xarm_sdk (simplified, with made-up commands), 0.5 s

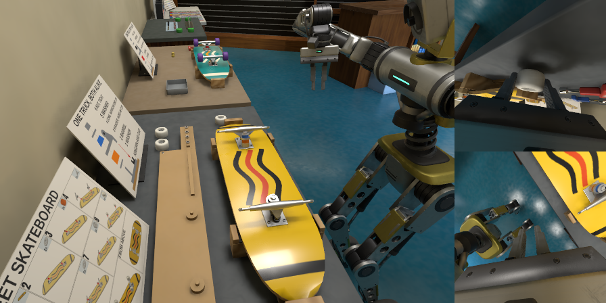R 322 -99 298, -3 25 -97, 91 -40 -13, 19. L 472 511 32, 50 -50 -71, 71 70 0, 52. Base. Camera 756 740 645, -13 -82 -56, -99 16 -1
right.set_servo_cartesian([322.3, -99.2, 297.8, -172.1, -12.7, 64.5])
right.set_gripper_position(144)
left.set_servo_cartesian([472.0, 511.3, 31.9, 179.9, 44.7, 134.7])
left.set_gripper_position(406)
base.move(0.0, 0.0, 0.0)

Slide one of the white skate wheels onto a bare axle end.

right.set_servo_cartesian([322.1, -99.3, 297.9, -172.2, -12.7, 64.6])
left.set_servo_cartesian([468.9, 466.2, 115.5, 158.9, 43.3, 107.7])
left.set_gripper_position(329)
base.move(0.1, 0.0, 0.0)
